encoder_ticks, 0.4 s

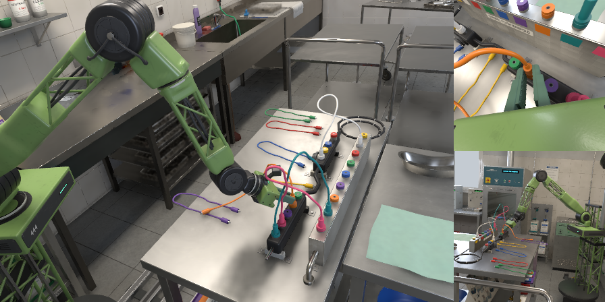R joints 2 50 112 152 35 11, 985 31 97, 75 24 -61, 31 -95 0, 13. Torso joints 775. Base. Camera 916 -822 829, -11 84 -53, 99 6 -12
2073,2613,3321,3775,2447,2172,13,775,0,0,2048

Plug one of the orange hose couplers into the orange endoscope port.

2072,2628,3313,3776,2439,2171,0,774,0,0,2048
